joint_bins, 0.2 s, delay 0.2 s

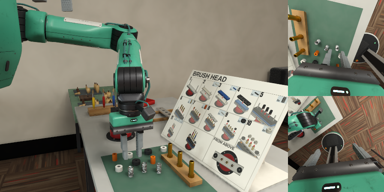R joints 98 38 -59 123 -63 115 -87, 396 -154 453, 0 0 -100, 0 -100 0, 110. L joints 83 16 -105 98 80 -74 17, 517 -6 72, 1 0 -100, -92 -38 -1, 30. Torso joints 685. Base. Camera 574 -592 381, -4 97 -24, 100 4 -1

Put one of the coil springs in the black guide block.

128 128 128 128 128 128 128 255 128 128 128 127 128 128 128 69 128 128 128 128
